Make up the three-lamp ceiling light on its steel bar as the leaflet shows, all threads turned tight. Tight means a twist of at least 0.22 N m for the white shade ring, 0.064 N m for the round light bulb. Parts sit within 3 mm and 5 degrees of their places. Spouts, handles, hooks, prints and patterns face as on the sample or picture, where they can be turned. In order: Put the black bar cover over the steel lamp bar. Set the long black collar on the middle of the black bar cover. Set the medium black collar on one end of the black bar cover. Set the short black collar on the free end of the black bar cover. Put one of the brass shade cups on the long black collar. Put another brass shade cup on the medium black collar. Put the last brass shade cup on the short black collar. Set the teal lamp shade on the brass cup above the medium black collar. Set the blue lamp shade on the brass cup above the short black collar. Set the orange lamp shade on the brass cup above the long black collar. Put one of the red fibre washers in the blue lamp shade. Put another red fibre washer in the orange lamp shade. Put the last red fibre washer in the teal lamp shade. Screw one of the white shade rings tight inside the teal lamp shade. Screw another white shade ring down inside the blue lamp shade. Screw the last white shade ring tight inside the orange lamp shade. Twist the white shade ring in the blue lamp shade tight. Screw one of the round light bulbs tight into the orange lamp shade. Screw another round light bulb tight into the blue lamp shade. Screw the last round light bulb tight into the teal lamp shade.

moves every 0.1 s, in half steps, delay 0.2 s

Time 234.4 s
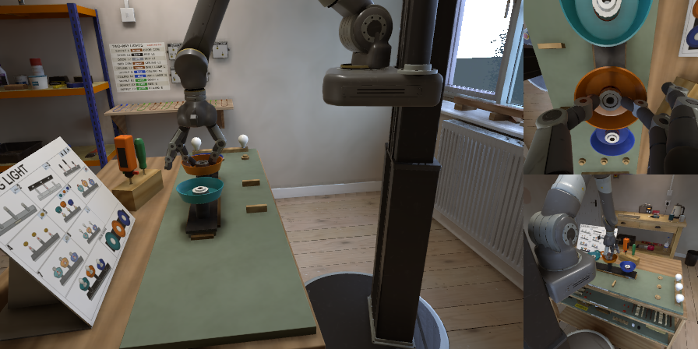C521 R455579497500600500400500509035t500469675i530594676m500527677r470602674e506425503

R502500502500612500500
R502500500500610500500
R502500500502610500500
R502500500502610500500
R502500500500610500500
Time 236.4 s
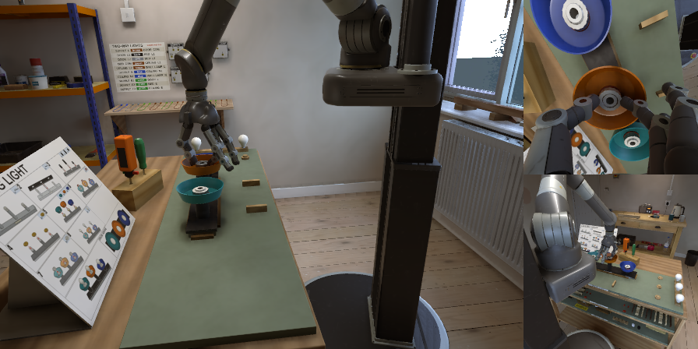C521 R456579497499600500594500466035t500469675i530595676m500527677r470602674e514439459

R502504502500472500500t500497500m500502500r500501499
R500504502500446500500t500497500m500503500
R500502502500418500500i500502499m500503500
R500500500500400500500t500499500i500506497m500503500r500505497
R500498500500390500500i500510495r500508495
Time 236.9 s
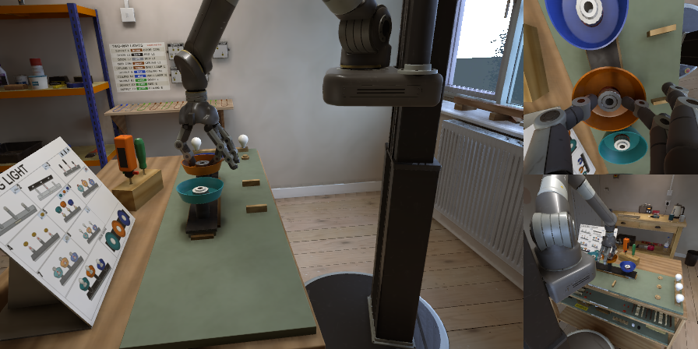C521 R456580497500600500600500490041t500465675i530595676m500529678r470601674e513438462

R498498502500384500500t500501500i500508496
R498500502500386500500t500501500i500509495m500501500r500507495
R498500500500386500500t500500501i500512493m500501500r500509493
R500500500500386500500t500499500i500513492r500511492
R500498500498386500500i500510493
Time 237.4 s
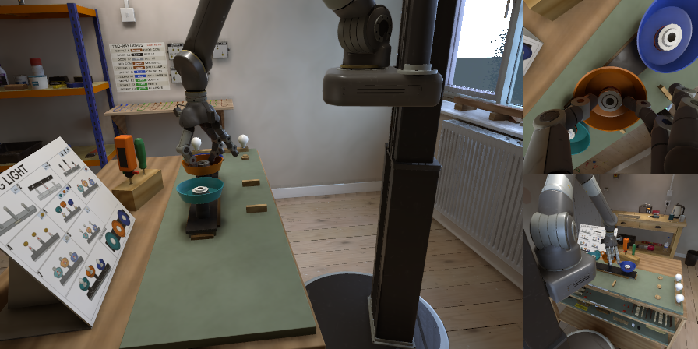C521 R456580497500600500558500582044t500465675i530605671m500532678r470609669e510430476

R500500500498386498500i500508494m500501500r500506495
R498500502500386500500i500506495r500504497
R500500500500386500500i500505496r500503497
R502498500500386500500i500502498
R500498500500386500500i500503497r500502498
